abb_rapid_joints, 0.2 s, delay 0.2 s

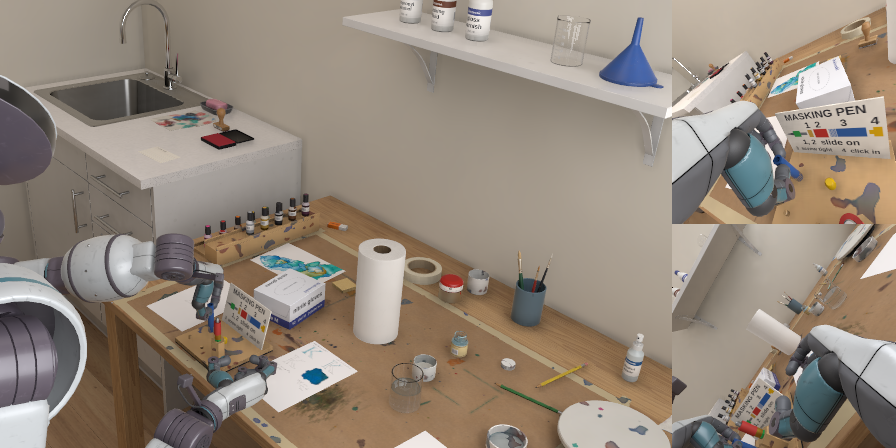R joints 14 5 -17 123 8 -22 84, 615 18 858, 53 85 -4, 85 -53 -6, 21, tips 24 29 133, 25 87 135, 8 55 93. L joints 61 42 -42 120 12 -103 78, 690 245 829, 7 4 -100, -81 -58 -8, 2, tips 24 -40 133, 27 -71 135, 9 -54 92. Torso joints 420. Base. Camera -171 -1099 1854, 61 66 -44, 75 -66 5
T_ROB_R: MoveAbsJ [14.1,5.4,-17.5,123.3,8.1,-21.7,84.2], vmax, fine, tool0;
T_ROB_R: g_MoveTo 21.3;
T_ROB_R: Set_thumb [24.1,29.3,133.3];
T_ROB_R: Set_index [25.2,87.3,134.9];
T_ROB_R: Set_middle [8.4,54.6,92.9];
T_ROB_L: MoveAbsJ [60.6,41.8,-42.4,119.7,11.9,-103.4,77.7], vmax, fine, tool0;
T_ROB_L: g_MoveTo 2.2;
T_ROB_L: Set_thumb [24.0,-40.4,132.8];
T_ROB_L: Set_index [27.1,-71.5,134.9];
T_ROB_L: Set_middle [8.9,-54.5,91.9];
Set_torso [420.3];
Set_base [0.0,0.0,0.0];

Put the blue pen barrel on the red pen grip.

T_ROB_R: g_MoveTo 21.4;
T_ROB_R: Set_thumb [23.9,29.2,133.3];
T_ROB_R: Set_index [25.3,87.4,134.9];
T_ROB_R: Set_middle [8.4,54.7,92.8];
T_ROB_L: MoveAbsJ [61.3,41.7,-41.8,120.4,12.5,-104.7,77.2], vmax, fine, tool0;
T_ROB_L: g_MoveTo 0.0;
T_ROB_L: Set_thumb [25.1,-46.7,130.6];
T_ROB_L: Set_index [28.2,-66.3,132.8];
T_ROB_L: Set_middle [8.9,-53.7,85.1];
Set_base [-0.1,0.0,0.0];
